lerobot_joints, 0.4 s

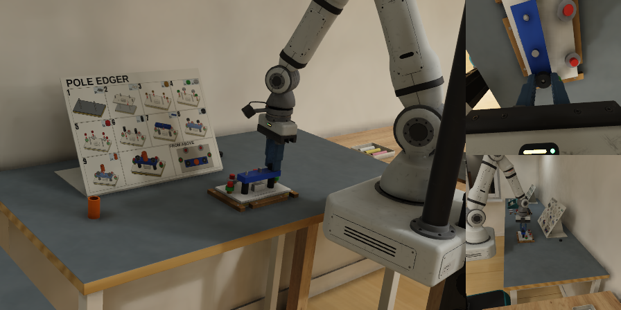R joints -19 18 137 -1 25 124, 391 111 86, 0 0 -100, 97 -25 0, 23. Torso joints 510. Base. Camera -563 1262 614, 65 -68 -33, -70 -71 8
{"j1.pos": -18.7, "j2.pos": 17.9, "j3.pos": 137.2, "j4.pos": -0.5, "j5.pos": 24.9, "j6.pos": 123.8, "grip.pos": 21, "t1.pos": 509.8, "forward.pos": 0.0, "left.pos": 0.0, "turn_left.pos": 0.0}

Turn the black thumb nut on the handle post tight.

{"j1.pos": -18.7, "j2.pos": 18.0, "j3.pos": 137.0, "j4.pos": -0.5, "j5.pos": 25.1, "j6.pos": 162.9, "grip.pos": 0, "t1.pos": 509.8, "forward.pos": 0.2, "left.pos": 0.0, "turn_left.pos": 0.0}
